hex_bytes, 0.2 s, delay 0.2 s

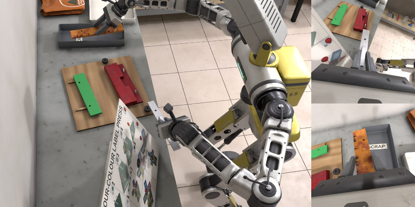R -206 1214 1454, -72 66 -21, -28 0 96, 47. L 88 1166 895, -31 62 72, 92 0 40, 14. Base. Camera 1314, 4 77 64, 100 -5 0

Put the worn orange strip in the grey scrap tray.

82486F82177D8068759CB800800800800800800EBE800800800
